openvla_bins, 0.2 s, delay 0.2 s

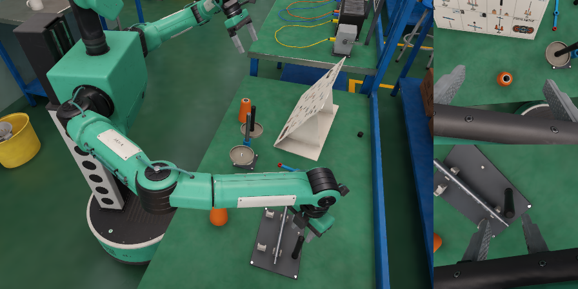R 241 244 817, 0 70 71, 59 57 -57, 42. L 127 -407 1173, 46 78 41, -53 62 -58, 108. Base. Camera 921, -2 -70 -71

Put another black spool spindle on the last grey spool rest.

128 128 128 128 128 128 98 128 128 128 128 128 128 249 128 128 128
